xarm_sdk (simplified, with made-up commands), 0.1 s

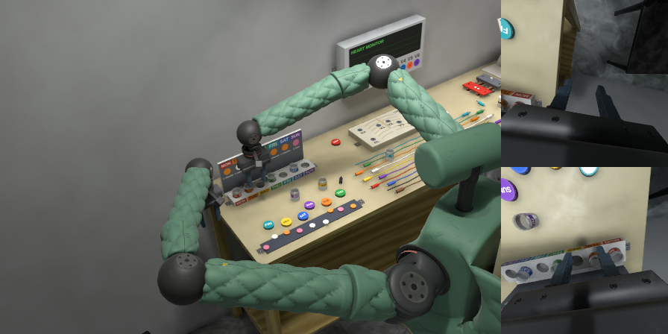R 785 82 90, 0 0 -100, 27 96 0, 45. L 762 322 87, 0 0 -100, 26 96 0, 45. Base. Camera -366 1003 1279, 63 -49 -61, -68 -72 -12
right.set_servo_cartesian([785.3, 81.9, 89.8, -179.9, -0.1, 164.5])
right.set_gripper_position(350)
left.set_servo_cartesian([762.4, 322.2, 87.3, 179.9, 0.0, 164.7])
left.set_gripper_position(349)
base.move(0.0, 0.0, 0.0)

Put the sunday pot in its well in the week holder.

right.set_servo_cartesian([744.1, 48.6, 84.9, -179.8, -0.2, 164.6])
left.set_servo_cartesian([762.5, 322.7, 87.0, 179.9, 0.0, 164.7])
